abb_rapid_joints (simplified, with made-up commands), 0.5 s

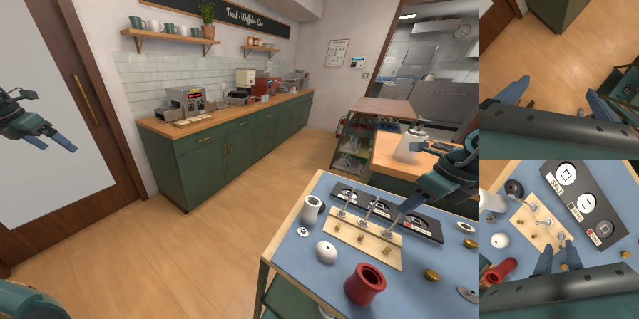R joints 123 61 -123 94 -74 74 -6, 502 -347 993, 17 11 -98, 56 -83 0, 25. L joints 144 72 -140 45 -69 82 -30, 444 695 1084, 39 0 -92, 3 -100 1, 110. Torso joints 359. Base. Camera 118 20 1311, 84 18 -51, 21 -98 0
T_ROB_R: MoveAbsJ [123.3,61.3,-123.4,94.3,-73.8,74.1,-6.2], v10, fine, tool0;
T_ROB_R: g_MoveTo 25.3;
T_ROB_L: MoveAbsJ [143.5,71.7,-140.4,45.0,-68.7,82.1,-30.3], v10, fine, tool0;
T_ROB_L: g_MoveTo 110.0;
Set_torso [359.0];
Set_base [0.0,0.0,0.0];

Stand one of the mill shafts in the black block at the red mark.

T_ROB_R: MoveAbsJ [115.4,62.3,-121.6,95.4,-78.3,68.6,-5.2], v150, fine, tool0;
Set_base [-0.1,-0.1,0.0];
